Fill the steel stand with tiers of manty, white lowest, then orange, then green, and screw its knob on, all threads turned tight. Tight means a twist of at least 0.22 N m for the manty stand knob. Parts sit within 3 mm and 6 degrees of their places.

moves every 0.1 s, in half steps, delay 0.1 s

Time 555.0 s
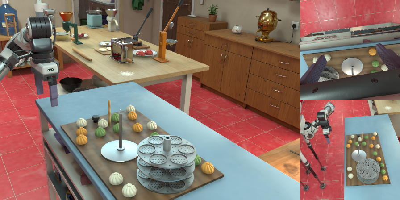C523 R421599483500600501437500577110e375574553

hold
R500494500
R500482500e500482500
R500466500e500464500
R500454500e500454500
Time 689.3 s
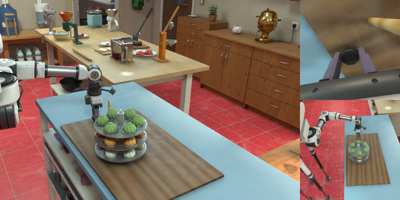C523 R441665579500600500537500407035e360598542

hold
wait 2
R500470496500498500500
R505438489500490500500
R518416469500474500500
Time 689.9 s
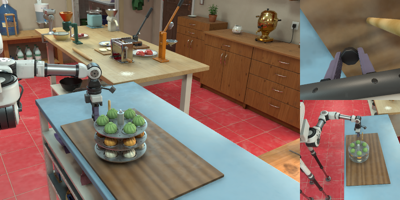C523 R442661578500600500538500407034e360597542

R532412447499456502500
R541418429499444502500
R544426421499438502500
R545432419498434499500
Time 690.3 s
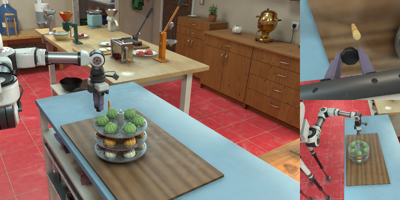C523 R449644566500600501566501425034e362586542

R546434420498432499500
R546434420499432502500
R546432420499434502500
R546432420500434500500e543468499
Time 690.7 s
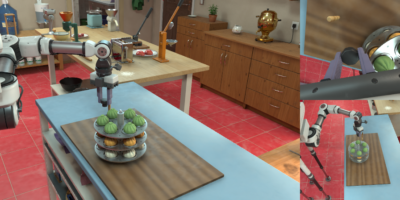C523 R459630549500600501593500464034e368574541

R546434420498432499500e546480503
R548436419497432501500e554484504
R546434420499434502500e559472497
R546438420500434500500e562478497
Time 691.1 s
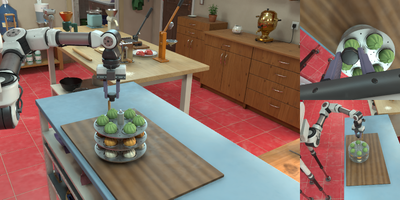C523 R469616532500600500599500512034e378567541

R544448424500436500500e562486500
R535478439499450502500e553504506
R523502460499466502500e536506504
R512510481498482499500
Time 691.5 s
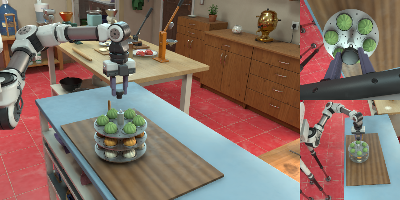C523 R477608518500600500587500550034e391564541

R504504493
hold
R500500500500500500500
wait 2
R500524500
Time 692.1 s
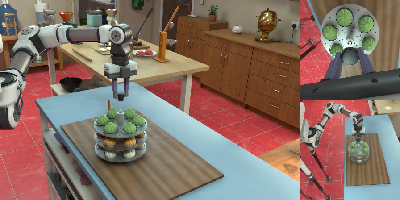C523 R478608516500600500584500555034e393565541

R498546499
R498550499
R500536500
R500524500
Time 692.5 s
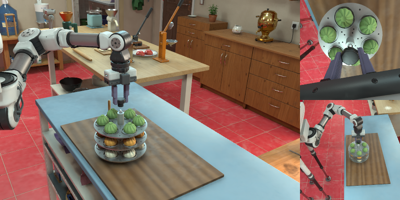C523 R478616516500600500584500555034e392568542

R500516500
R500510500
hold
hold
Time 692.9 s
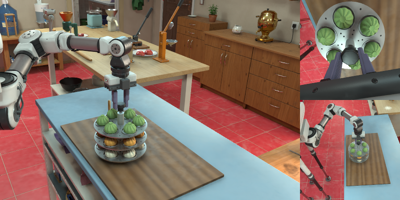C523 R478620516500600500584500555034e392569543

hold
R500504500
R500508500500508500500
R500506500500548500500
R500502500500594500500e510542514
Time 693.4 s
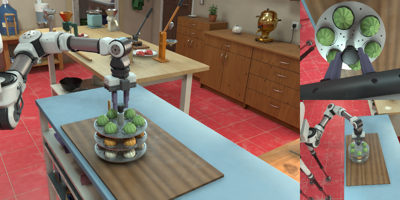C523 R478620516500600500585500553034e392570543

R500502500500616500500
R501502498501622498500
R501502498501622498500e507526507
R501502498498622499500e501510503
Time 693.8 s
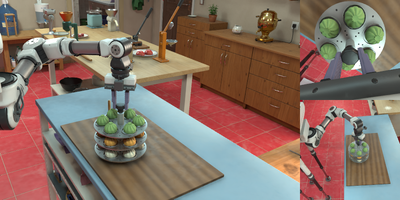C523 R478621516500600500598500481034e394578545

R500502500498622499500e497502501
R500502500498622499500e498498499
R501502498499622497500e499508502
R501502498499622497500e497500501
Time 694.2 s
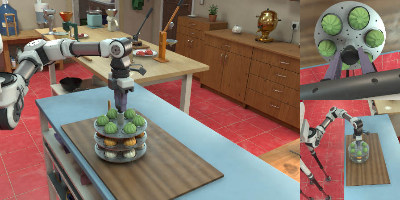C523 R478621516499600501547501412034e395578545

R500502500498622499500
R498502499498622499500e498498499
R500502500500622500500e500502500
R498502499500620500500e498498499
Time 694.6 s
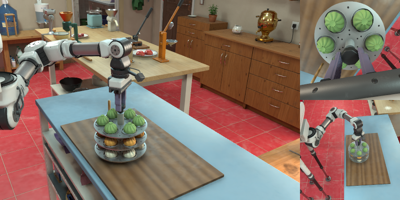C523 R478621516500600501462501408034e395579546

R500502500500620500500e500500500
R500502500500622500500e502504501
R500502500500622500500e500500500
R500502500500622500500
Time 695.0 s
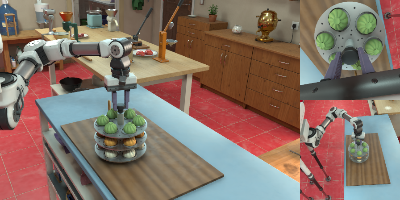C523 R478621516500600500404500470034e395579546

R500502500500622500500e497498501
R500502500500622500500e497498501
R500502500499620497500e497494498
R500500500498620499500e497502501
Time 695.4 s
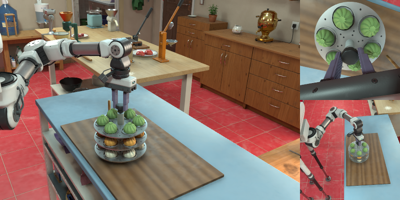C523 R478621516500600501417500555034e395579546

R500500500498622499500
R500500500499614497511
R500500500499572497500
R500500500498528499500
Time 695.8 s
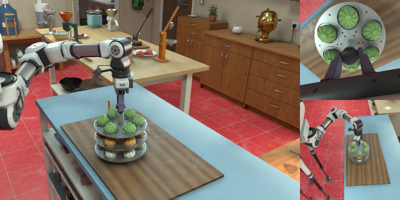C523 R478621516500600501487499599034e396582546

hold
hold
hold
R500500500500492500500
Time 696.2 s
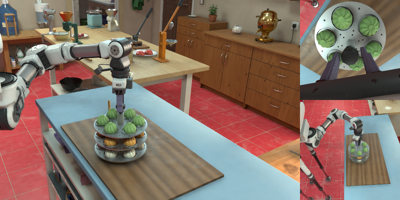C523 R478621516500600500500500600045e396584547

R500500500500454500500
R500500500500412500500
R500500500499390502500
R500500500499386502500
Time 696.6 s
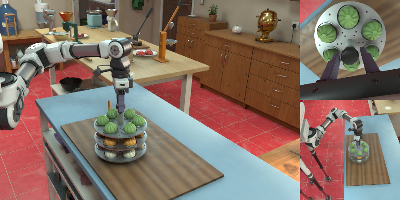C523 R478621516500600500468500595045e395581546

R500500500499384502500e489454488
R500500500500384500500
R500500500500386500500
R500500500500386500500e497486493
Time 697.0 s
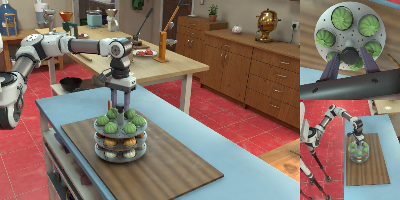C523 R478621516500600500408500540045e393572544

R500500500499386502500e499494497
R500500500499386502500e502504501
R500500500500384500500e499494497
R500500500500384500500e498498499
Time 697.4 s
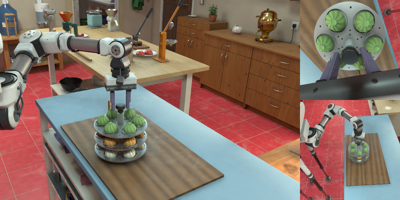C523 R478621516500600500409500459045e392569543

R500500500500386500500e498496499
R500500500499386502500e502504501
R500500500499386502500e500500500
R500500500500384500500e502502501
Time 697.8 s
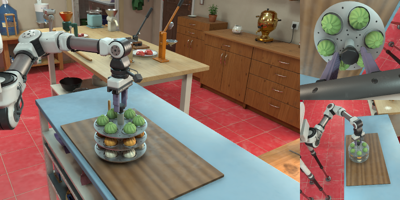C523 R478621516500600500469500405045e392569543

R500500500502384501500e500498500
R500500500500386500500e502504501
R500500500499386502500e500500500
R500500500499386502500e500500500
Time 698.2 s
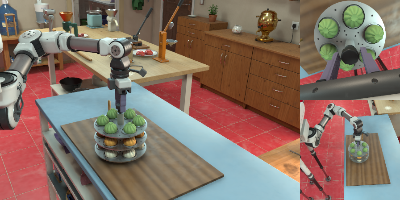C523 R478621516500600500550500413045e392569543

R500500500500384500500e501498498
R500500500500384500500e502504501
R500500500499386502500e500500500
R500500500499386502500e502502501
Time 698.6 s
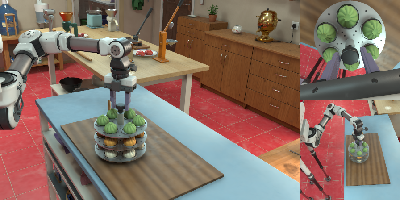C523 R478621516500600500598500479045e392569543

R500500500502386501500e501498498
R500500500502392501480
R500500500499430502500
hold
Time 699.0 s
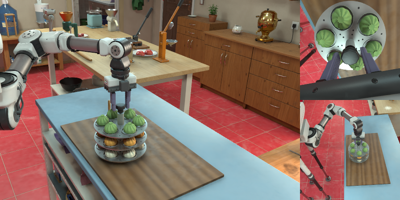C523 R478621516500600501582500557045e392568542

hold
hold
hold
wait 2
R500502500501550498500
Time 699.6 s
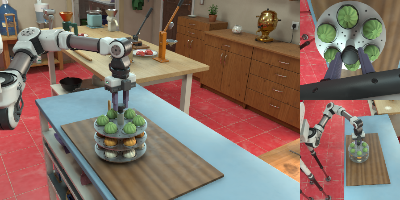C523 R478621516500600500575500566034e392566541

R500502500501598498500e508544517
R500502500501622498500
R500502500501624498500
R500502500499624497500
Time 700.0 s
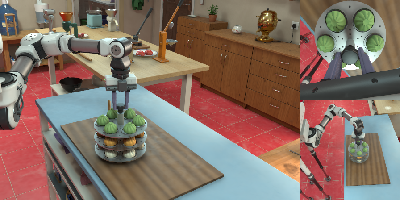C523 R478621516500600500599500516034e393573544

R500502500499624497500
R500502500499624497500e500516504
R500502500499624497500e497502501
R500502500498624499500e496496500
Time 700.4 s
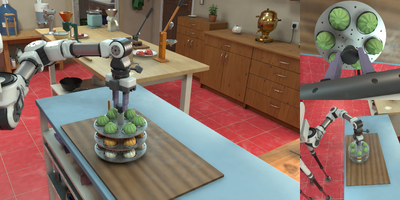C523 R478621516499600501574501433034e395579546

R500502500498624499500
R500502500498622499500e496498500
R500502500498622499500
R500502500498624499500e498498499
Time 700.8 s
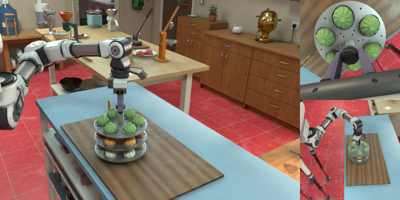C523 R478621516500600501494501400034e395579546

R500502500498624499500e500502500
R500502500500622500500e500500500
R500502500500622500500e500500500
R500502500500624500500
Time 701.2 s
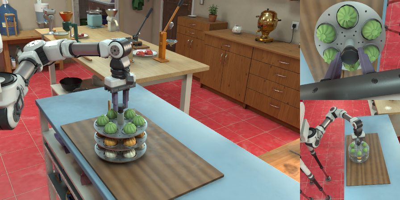C523 R478621516500600501419501442034e394579546

R500502500500624500500e500500500
R500502500500624500500e500498500
R500502500500622500500e497490498
R500502500500624500500
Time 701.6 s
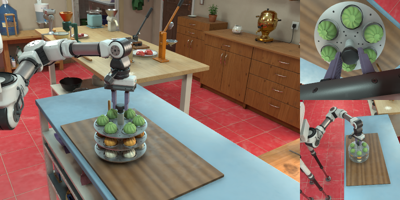C523 R478621516500600500404500527034e395579546

R500502500501624498500e498498499
R500502500498624499500e497500501
R500502500498614499511
R500502500500574500500
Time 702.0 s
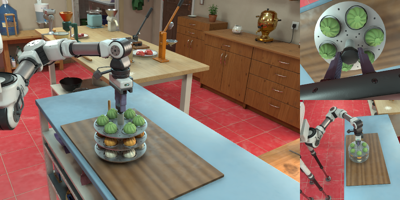C523 R478621516500600500461500592034e395579546

hold
hold
R500498500498492499500
R500498500498450499500
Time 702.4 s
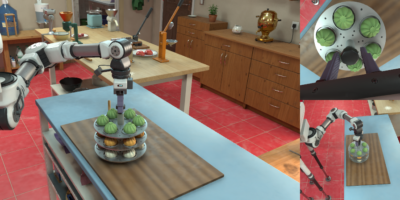C523 R478621516500600501493499600045e395582546

R500500500500404500500
R500500500500382500500
R500500500499378502500
R500500500499378502500e489448484
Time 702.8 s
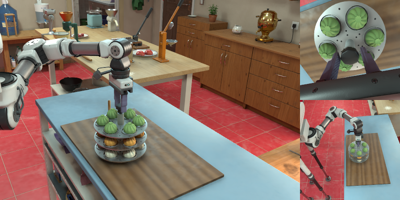C523 R478621516500600500440500580045e394577545

R500500500499378502500e493458486
R500498500500376500500e496486495
R500500500500376500500e498496499
R500500500500378500500e500500500
